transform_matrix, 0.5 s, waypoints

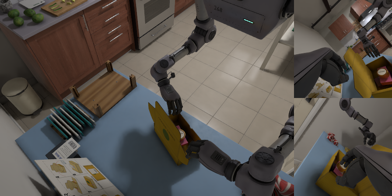R 262 -78 112, 19 34 -92, 15 92 37, 37, tips 15 21 124, 23 73 125, 5 73 125, -13 73 122, -34 73 109. L 426 177 265, 10 -56 -82, -4 82 -57, 15, tips 15 -32 125, 22 -62 126, 5 -62 126, -12 -62 122, -31 -63 110. Base. Camera 730 317 963, -38 -51 -78, -76 65 -6
right matrix: -0.970 0.150 0.192 0.262 0.210 0.916 0.343 -0.078 -0.124 0.373 -0.919 0.112; gripper: 0.037; thumb: 0.015 0.021 0.124; index: 0.023 0.073 0.125; middle: 0.005 0.073 0.125; ring: -0.013 0.073 0.122; little: -0.034 0.073 0.109
left matrix: -0.994 -0.036 0.103 0.426 -0.088 0.822 -0.563 0.177 -0.065 -0.569 -0.820 0.265; gripper: 0.015; thumb: 0.015 -0.032 0.125; index: 0.022 -0.062 0.126; middle: 0.005 -0.062 0.126; ring: -0.012 -0.062 0.122; little: -0.031 -0.063 0.110
base: 0.000 0.000 0.000

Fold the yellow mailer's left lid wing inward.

right matrix: -0.970 0.150 0.191 0.262 0.209 0.915 0.344 -0.079 -0.123 0.374 -0.919 0.112; little: -0.033 0.073 0.109
left matrix: -0.992 0.082 0.099 0.476 -0.007 0.734 -0.679 0.155 -0.129 -0.674 -0.728 0.178; gripper: 0.013; thumb: 0.015 -0.033 0.124; index: 0.022 -0.060 0.125; middle: 0.005 -0.060 0.125; ring: -0.013 -0.062 0.122; little: -0.031 -0.062 0.110
